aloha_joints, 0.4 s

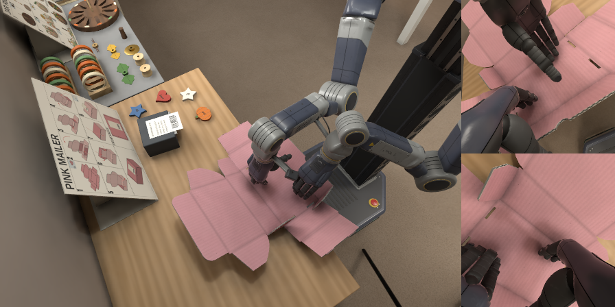R joints -41 44 33 66 -25 -108 6, 454 -22 52, -65 -7 -76, 76 3 -65, 96, tips 15 -12 123, 21 104 125, 4 105 125, -13 107 121, -28 104 102. L joints 6 10 -43 109 -8 -100 39, 370 49 39, -26 -1 -97, -96 -7 26, 96, tips 16 13 123, 21 -105 124, 4 -106 126, -12 -107 121, -28 -104 102. Torso joints 598. Base. Camera 728 247 832, -21 -44 -87, -87 50 -5
[0.098, 0.174, -0.751, 1.896, -0.147, -1.742, 0.689, 1.00, 0.016, 0.013, 0.123, 0.021, -0.105, 0.124, 0.004, -0.106, 0.126, -0.012, -0.107, 0.121, -0.028, -0.104, 0.102, -0.724, 0.774, 0.580, 1.153, -0.432, -1.887, 0.105, 1.00, 0.015, -0.012, 0.123, 0.021, 0.104, 0.125, 0.004, 0.105, 0.125, -0.013, 0.107, 0.121, -0.028, 0.104, 0.102, 0.598, 0.000, 0.000, 0.000]

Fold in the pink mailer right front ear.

[0.096, 0.235, -0.727, 1.834, -0.086, -1.740, 0.684, 1.00, 0.016, 0.013, 0.123, 0.021, -0.106, 0.124, 0.004, -0.106, 0.126, -0.012, -0.107, 0.121, -0.028, -0.104, 0.103, -0.706, 0.775, 0.594, 1.083, -0.427, -1.894, 0.106, 1.00, 0.015, -0.012, 0.123, 0.020, 0.114, 0.121, 0.004, 0.126, 0.121, -0.013, 0.107, 0.122, -0.028, 0.104, 0.102, 0.597, 0.000, 0.000, 0.000]
